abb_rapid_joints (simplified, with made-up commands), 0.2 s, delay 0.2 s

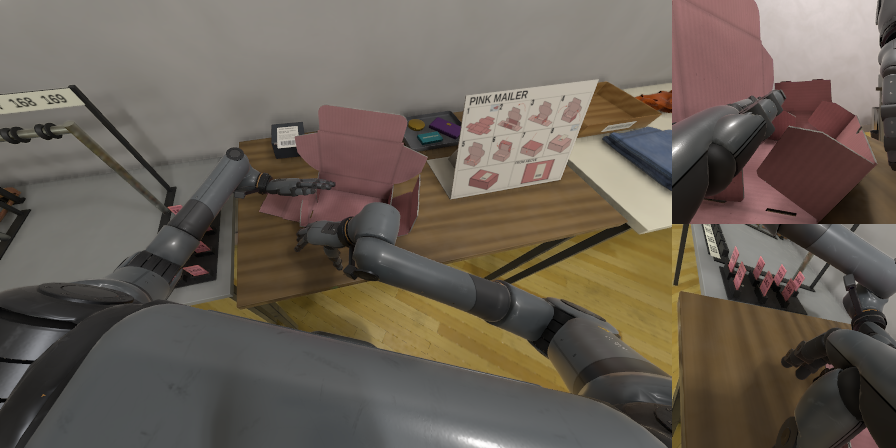R joints 31 34 -66 128 38 -61 15, 341 103 838, -8 10 -99, 29 95 7, 96, tips 17 -12 122, 29 106 123, 6 107 125, -18 107 121. L joints 15 37 -10 81 115 -83 -49, 489 177 816, -35 -66 -66, -50 73 -47, 28, tips 58 -103 74, 33 -143 97, 6 -153 101, -22 -144 97. Torso joints 630. Base. Head 12 58. Camera 114 13 1371, 52 11 -85, 20 -98 0
T_ROB_R: MoveAbsJ [30.5,34.1,-66.1,128.3,38.2,-61.3,15.1], v10, fine, tool0;
T_ROB_R: g_MoveTo 96.0;
T_ROB_R: Set_thumb [16.9,-12.4,122.0];
T_ROB_R: Set_index [29.1,106.2,123.4];
T_ROB_R: Set_middle [5.6,106.5,125.0];
T_ROB_R: Set_ring [-18.0,107.0,121.0];
T_ROB_L: MoveAbsJ [15.5,37.3,-9.6,80.5,114.6,-83.3,-49.5], v10, fine, tool0;
T_ROB_L: g_MoveTo 28.3;
T_ROB_L: Set_thumb [58.0,-103.1,74.2];
T_ROB_L: Set_index [33.3,-142.6,96.7];
T_ROB_L: Set_middle [5.6,-153.2,101.3];
T_ROB_L: Set_ring [-21.9,-144.4,96.6];
Set_torso [630.4];
Set_base [0.0,0.0,0.0];
Set_head [11.6,58.0];

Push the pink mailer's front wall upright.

T_ROB_R: MoveAbsJ [35.1,31.3,-63.9,121.1,44.2,-59.9,11.8], v150, fine, tool0;
T_ROB_R: Set_thumb [17.3,-12.0,122.2];
T_ROB_R: Set_index [29.0,105.9,124.2];
T_ROB_R: Set_middle [5.6,106.7,125.0];
T_ROB_R: Set_ring [-17.6,106.7,121.1];
T_ROB_L: MoveAbsJ [16.4,37.0,-10.7,78.4,114.1,-83.9,-47.7], v50, fine, tool0;
T_ROB_L: g_MoveTo 27.8;
T_ROB_L: Set_thumb [57.9,-103.1,74.3];
T_ROB_L: Set_index [33.4,-143.1,95.8];
T_ROB_L: Set_middle [5.6,-152.4,101.9];
T_ROB_L: Set_ring [-21.1,-138.0,103.7];
